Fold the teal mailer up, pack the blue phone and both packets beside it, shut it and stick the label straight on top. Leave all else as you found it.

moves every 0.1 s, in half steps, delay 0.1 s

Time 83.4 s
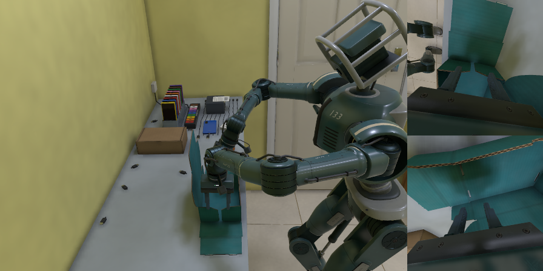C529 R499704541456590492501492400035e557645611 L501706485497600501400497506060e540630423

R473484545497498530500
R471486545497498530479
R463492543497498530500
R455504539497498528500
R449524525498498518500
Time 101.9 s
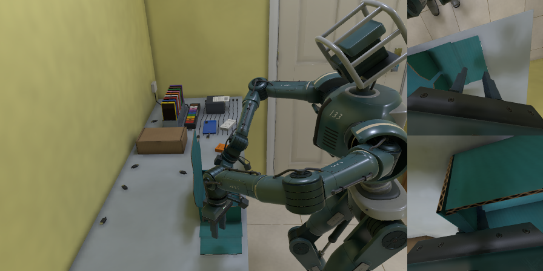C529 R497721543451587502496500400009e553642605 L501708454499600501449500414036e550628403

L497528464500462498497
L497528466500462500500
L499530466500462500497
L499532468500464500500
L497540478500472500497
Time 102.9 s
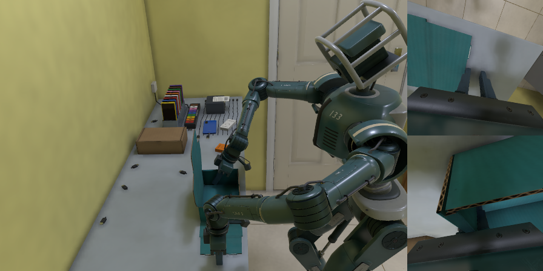C529 R497721543451587502496500400009e553642605 L500724442499600500497500400021e553635400

L501506526500500500497
L501506526
L501506522502502500497
L501506522
L500506518504502500497
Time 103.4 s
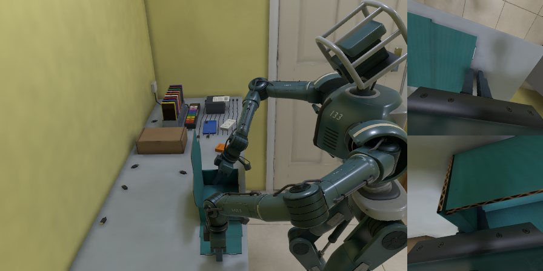C529 R497721543451587502497500400009e553642605 L500724444499600498498498400009e551635402

hold
R500512502500500502500 L500506510504500500497
hold
hold
L498496506502508514500
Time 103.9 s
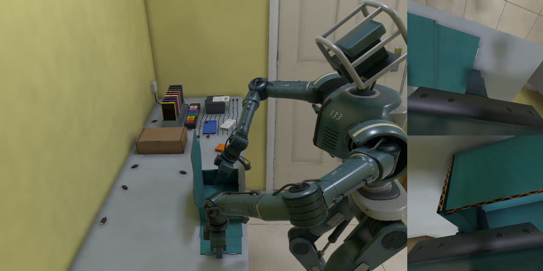C529 R497721543451587502497500400009e553642605 L500724445499600499498499400000e551635402

L498484506503512528500
L498476508509510536500
L498476508515506536500
L498478508521502533500
L498480510525500527500e547502459
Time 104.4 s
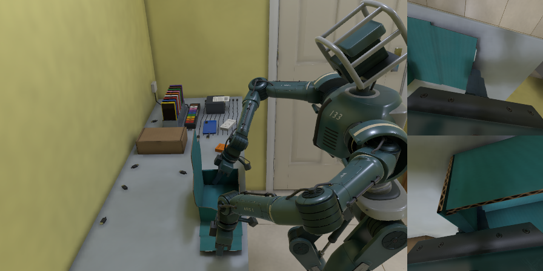C529 R497721543451587502497500400009e553642605 L500720446477597505492503400000e558634394

L500482510530498517500e545502463
L500480512534498509500
L500482514536498501500
L500484518538496497500
L501484520538498493500
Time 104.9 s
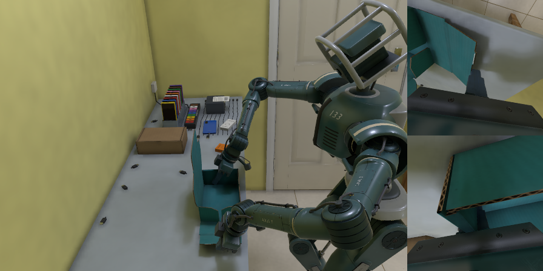C529 R497721543451587502497500400009e553642605 L500715448463588530492529405000e569635385

L501486524536500491500
L501488528536504487500
L501490530534506483500
L501488530531512481500
L501484530527516479500
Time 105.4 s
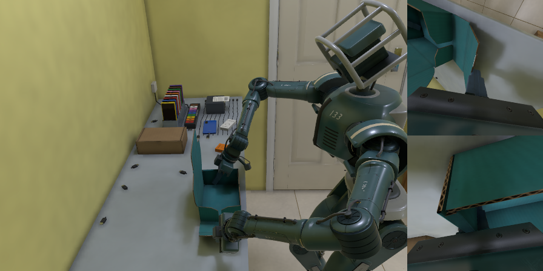C529 R497721543451587502497500400009e553642605 L501712453472578556497558419000e572639383

L499478532525520477500
L499472538523520479500
L501464550519518481500e465506527
L502456560518516486500e465496527
L502458570514510492500
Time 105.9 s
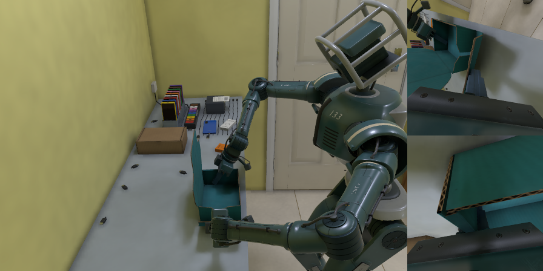C529 R497721543451587502497500400009e553642605 L501705462496566575498575434000e565644388

L502466572508504496500
L502476574504500500500
L502484566
L501492540
L498498514
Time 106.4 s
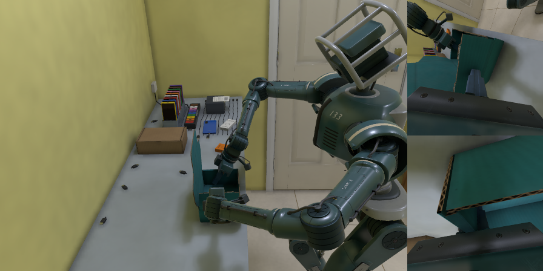C529 R497721543451587502497500400009e553642605 L502696480502560580498580440000e559643394

hold
hold
R500512500500500502490 L498506500500500498515
L498512502498500498530
L498516502498500500500
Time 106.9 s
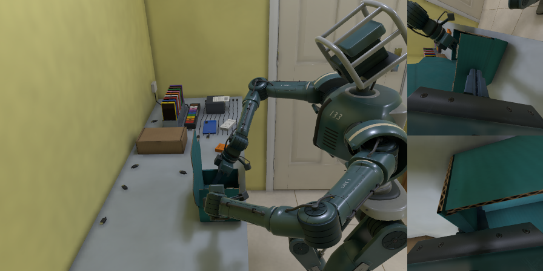C529 R497721543451587502497500400009e553642605 L502697482502561580499580439006e558643395

L498516502498500500534
L498516500
L498516502498500500531
L498518502
L498518506498500500512e494498506
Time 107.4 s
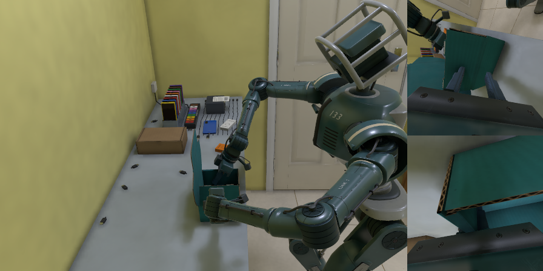C529 R497721543451587502497500400009e553642605 L501701483502562579498579438051e557645396

L498514518492500500500
L501508534484500500500
L501510536474500501500
L501510528466500501500
L498512518462500503500
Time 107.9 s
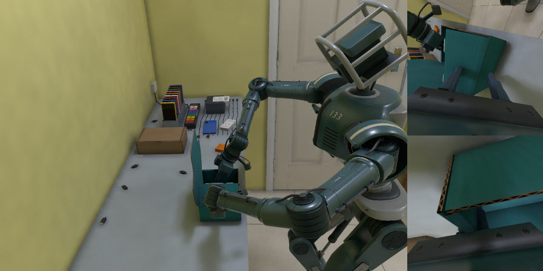C529 R497721543451587502497500400009e553642605 L501704488501572569498569428059e553641400

L496516512460498509497
L492518506460498513500e473438547
L492518502462496515500
L490516502465496519500
L490518500467496521496e483460546
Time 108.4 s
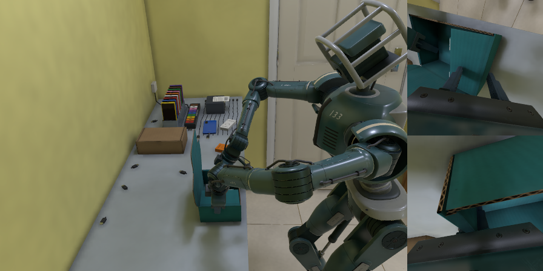C529 R497721543451587502497500400009e553642605 L500707490491591541494541409056e545626411

L488518500469494523500e485478540
L488522500471492525500e485496536
L486524502473492529500e485512530
L486528502477492531491e485518530
L486530498479490531500e485516534
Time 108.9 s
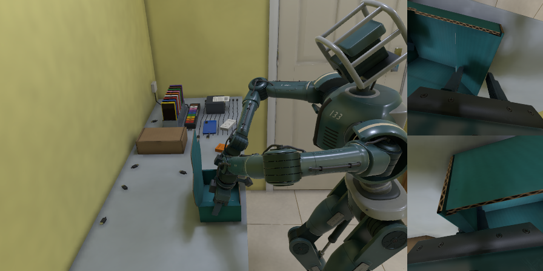C529 R497721543451587502497500400009e553642605 L498711491468593516493514401048e541622422

L488534494479490529492e485526534
L490536492485492522500e489532522
L494538494492496512500e492532512
L496528490496498504500e498524498
L498512488498500500491e502520488
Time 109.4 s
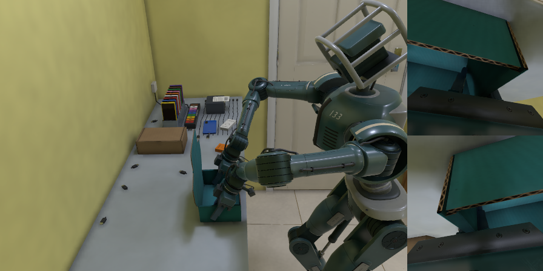C529 R497721543451587502497500400009e553642605 L495719489450586502497500400036e538628429

L498502488500500500500e504508486
L498502486500498500488
L498502484498498500500
L498502488496500500490
L498502490496500498490
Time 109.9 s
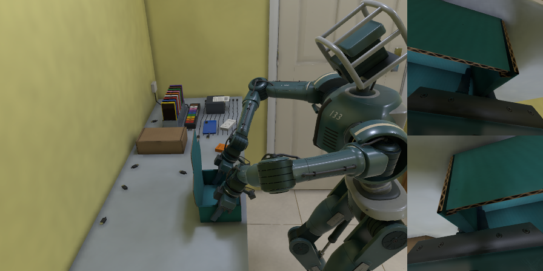C529 R497721543451587502497500400009e553642605 L496719487449586503497502400018e539630426

L498500492496498498492
L498500496498498498494
L498498498498500500495
L498498500500500500495
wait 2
R500512502500500502508 L498512500500498500508
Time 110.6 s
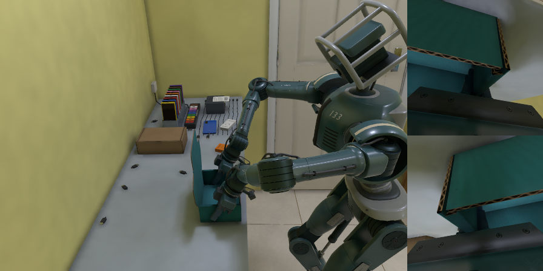C529 R497721543451587501497500400009e553642605 L495719486449586501497500400009e539630426

L498526498
L498532496494494500500
L500534494486490498508
L500538492482488498500
L500542492480486501500e487534542
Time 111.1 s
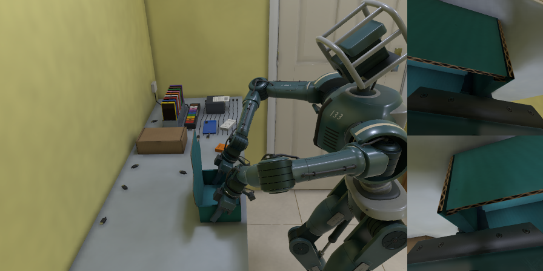C529 R497721543451587502497500400009e553642605 L495720486449586499498497400011e538631427

L500542492482486500508
L500542492486488500508
L500542494488490500508
hold
L500540496490492502508
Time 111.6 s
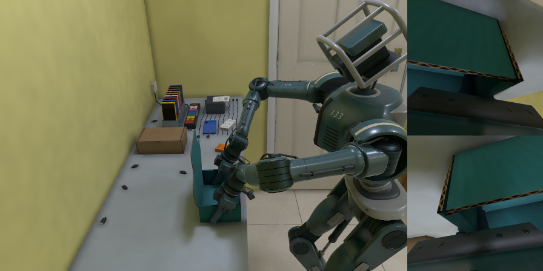C529 R497721543451587502497500400009e553642605 L495721486450586493501492400015e538632429

R500510500500500502490 L500538496490492502490
R500504500 L500530498496494502500
R500496500 L500518500500498502500
R500488502 L498508500500500504493
R500482502500500502517 L498498500500502504494
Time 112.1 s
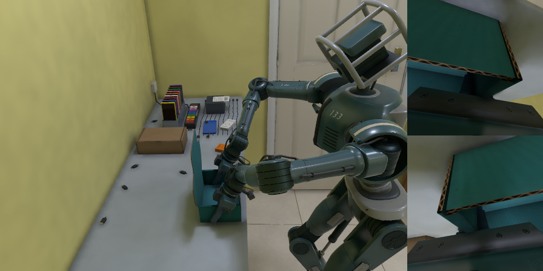C529 R497721543451587502497500400009e553642605 L495721486451587496500496400011e538632427

R498482498 L498488498500502504495
R504486498498500498515 L498484498500502504516
R518474500500500494500 L498486502502502504500
R532450501500500490500 L502490500500500500518
R542432499500500486500e510454518 L516474498500500496500e502496500
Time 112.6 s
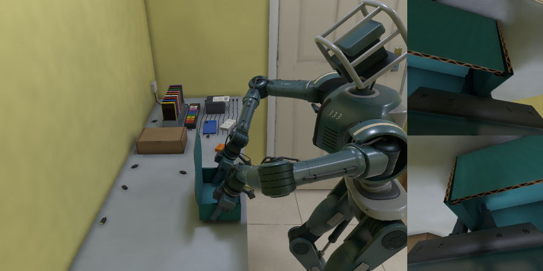C529 R498716543452588502497500400027e553640607 L495718486450586502497500400009e539631424

R546430503500498486503e515452520 L532452499500500490520e508458492
R543436521502492486500e527458533 L542436497500500488500
R537448545502482486500e543466549 L544430497500500486509
R524468569502474490500 L548434487500502484500
R512488588504466494500 L549442471500506484500
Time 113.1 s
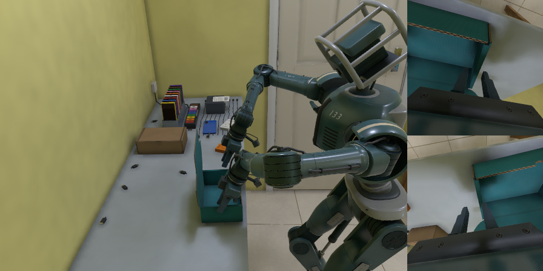C529 R509699548462593500503501400030e560629615 L503706486457590501497500400030e542621420

R507496596504464496500 L547462447502510486500
R507498596504462496500 L544480427502512488500
R507496596504462496500 L544490417502514490500
R507496598506462496500 L542490415504514490500e574500414
R507496598506462496500 L542490415504516490500e582506418
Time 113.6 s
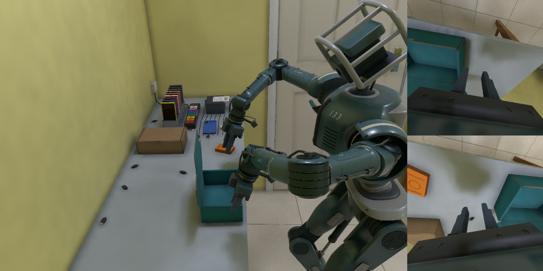C529 R512697572468594491535503406030e580630631 L515696471468595506488502401030e554617401

R507498598506462496503 L542490417502516490500
R507500596504462496500 L542490417502514490500e590534428
R507502596504462496510 L542490417502514488500e594546433
R507504596506462498500 L544490415502516488500
R505508596506462498512 L544490415502516490500
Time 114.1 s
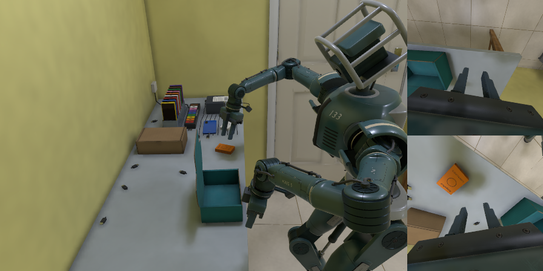C529 R514696598476596484564503424042e595632637 L526693449478597512475507403030e578623381

R507512598506462496500 L542488417502516490500
R507512598506462496516e504500500 L540488417502514490500
R507514596504462496500e498494498 L536490425502514490500
R507514596504462496517e488496496 L532494437502512492500
R505514598506462496500e480502495 L517496464
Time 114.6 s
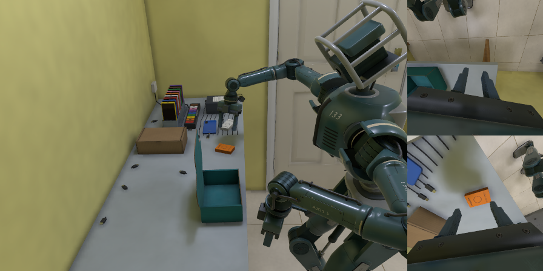C529 R516699624485597481586503450067e598633638 L537690428489598518463512408030e603635372

R505514596506462498516
R507516596506462498500
R507514596506462496513 L500502500
R506512588506466496500
R504510572504472498500
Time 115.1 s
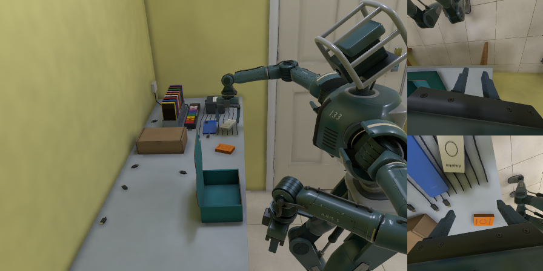C529 R518702649496598481598501482100e591634636 L540689423491598518461513409030e607637372

R501506542502484500500
R500502516502494500500
hold
R500500500
hold
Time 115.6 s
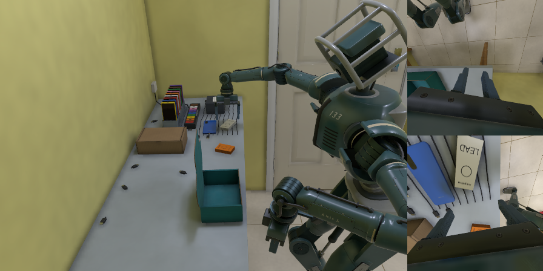C529 R519704659499598483600500495101e584636633 L540689423491598518461513409030e607637372

hold
L500498500
R502500502 L502496500
hold
R500500500
hold
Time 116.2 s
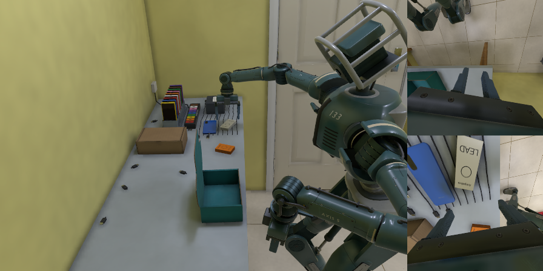C529 R519704659499599483600500495101e585636634 L540689423491598518461513409030e607637372

hold
B501498500
B505493501
B512486501
B518479502
B523473502
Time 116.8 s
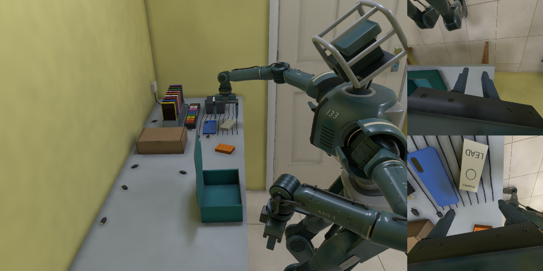C529 R515703663499599483600500495101e582636636 L537689427491598518461513409030e605637374

B526468502
B528466502
B528466503
B527468503
B524471503
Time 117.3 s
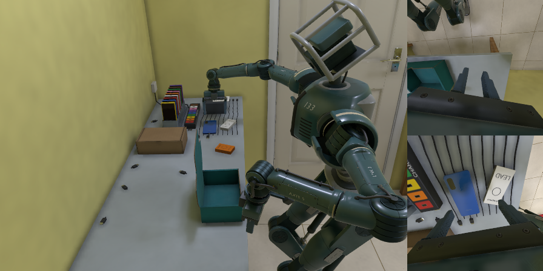C529 R500704679499599483600500496101e568636653 L525689444491598518462513409030e594637391

B520476502
B515482501
B509489501
hold
hold
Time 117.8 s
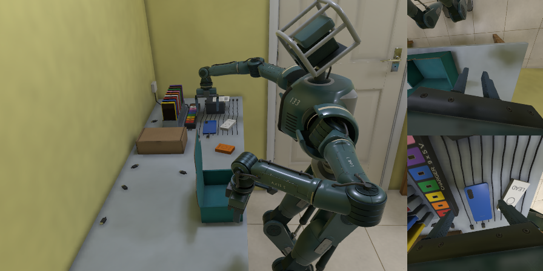C529 R491704689499598483600500497101e558636664 L517689454491598518462513408030e585637403

hold
hold
hold
hold
hold
R504520482500500500496
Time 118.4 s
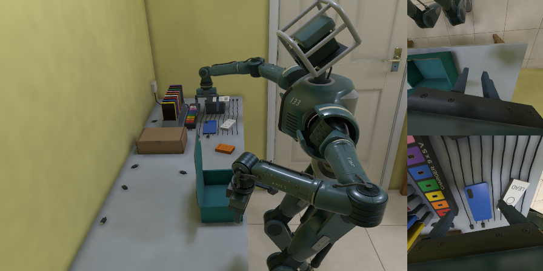C529 R492704689499599483600500497101e558636664 L517689453491598518462513408030e585637403

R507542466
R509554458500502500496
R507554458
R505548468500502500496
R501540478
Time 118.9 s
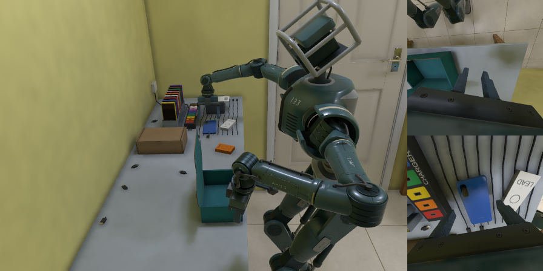C529 R493714681499599483600500496093e562638666 L517689453491598518462513408030e585637403

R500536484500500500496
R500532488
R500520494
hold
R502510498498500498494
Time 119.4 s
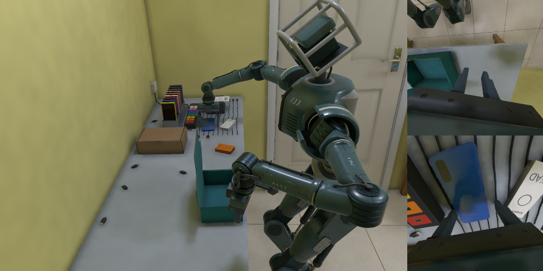C529 R493721677498599483600501496085e562641666 L517689453491598518462513408030e585637403

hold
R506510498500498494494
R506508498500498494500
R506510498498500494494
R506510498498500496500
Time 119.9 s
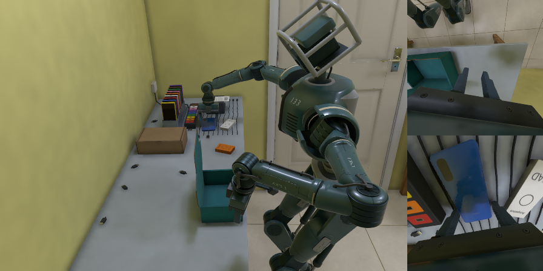C529 R493721677497599484600502496074e562641666 L517689453491598518462513408030e585637403

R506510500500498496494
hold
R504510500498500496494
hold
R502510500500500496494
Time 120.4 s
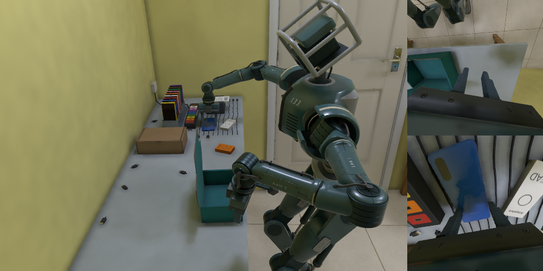C529 R493721677498599483600502496060e562641666 L517689453491598518462513408030e585637403

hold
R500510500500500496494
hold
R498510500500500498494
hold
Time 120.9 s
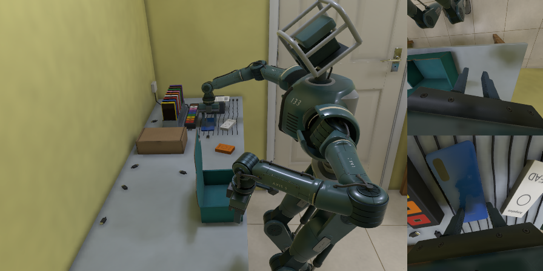C529 R494721677499599483600501496051e562641666 L517689453491598518462513408030e585637403

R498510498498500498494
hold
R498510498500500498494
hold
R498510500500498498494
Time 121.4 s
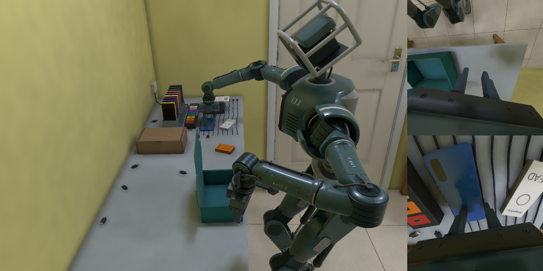C529 R494721677499599483600500495038e562641666 L517689453491598518462513408030e585637403

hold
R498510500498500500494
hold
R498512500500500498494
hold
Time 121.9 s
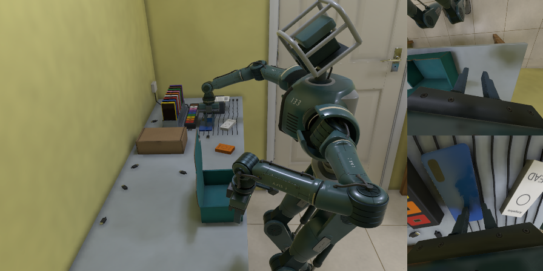C529 R494721677499598483600501495029e562641666 L517689453491598518462513408030e585637403

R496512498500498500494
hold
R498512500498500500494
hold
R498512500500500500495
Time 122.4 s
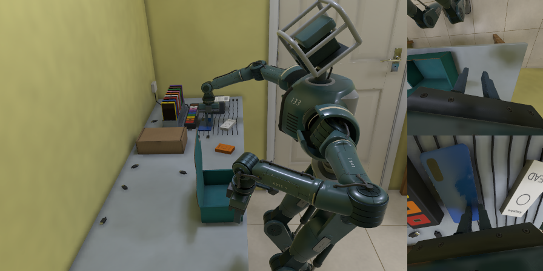C529 R494721677499599483600500495014e561641666 L517689453491598518462513408030e585637403

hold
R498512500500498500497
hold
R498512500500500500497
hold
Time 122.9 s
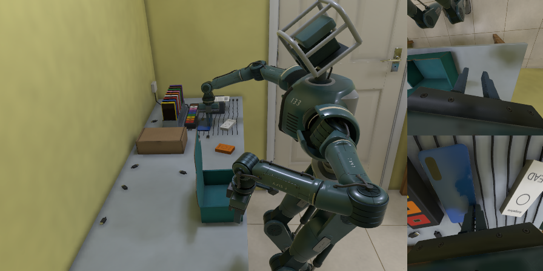C529 R494721677500599483600500496004e561641666 L517689453491598518462513408030e585637403

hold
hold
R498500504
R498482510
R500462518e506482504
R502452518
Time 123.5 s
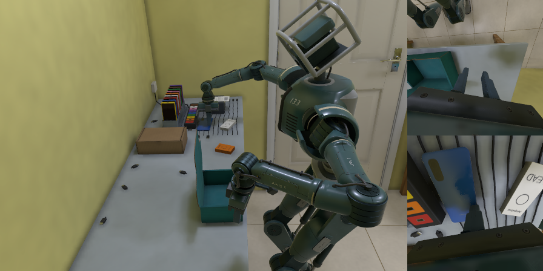C529 R493719678500599483600499496000e561641666 L517689453491598518462513408030e585637403

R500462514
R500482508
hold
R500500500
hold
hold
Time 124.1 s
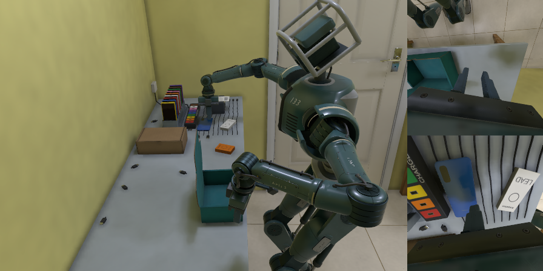C529 R494712681500599483600500496000e563638666 L517689453491598518462513408030e585637403

R496502506500502500514
R492502512500502500529
R490502514500504500500
R490502514500504500532
R492502514500504500500
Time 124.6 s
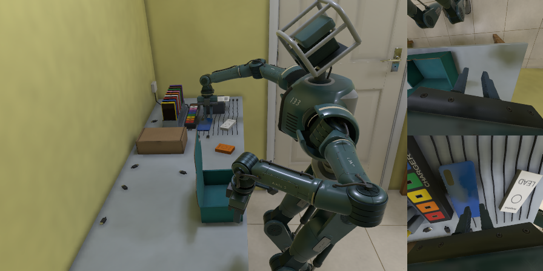C529 R492713683499599483600500493024e560638665 L517689453491598518462513408030e585637403

R492502514500504500528
R490502514500504500500
R490502514500504500525
R490502514500504500500
R492502514500506502521
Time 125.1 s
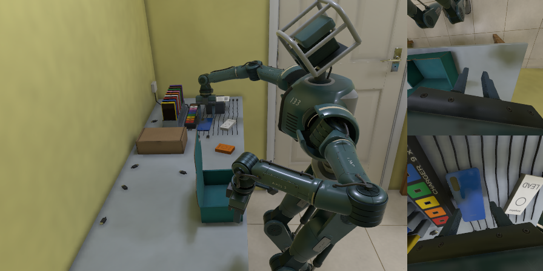C529 R490713687499598483599499490069e556640663 L517689453491598518462513408030e585637403

R490500514
R492500514500504500500
R494502508
hold
hold
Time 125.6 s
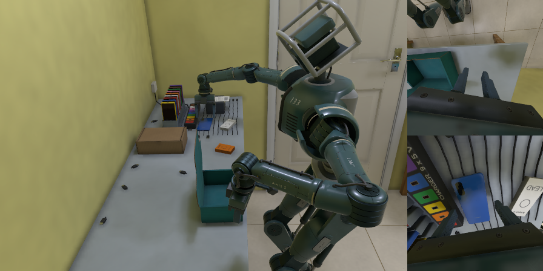C529 R488714690498598483599500486086e552641661 L517689453491598518462513408030e585637403

hold
hold
hold
R500498500
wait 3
R500514496
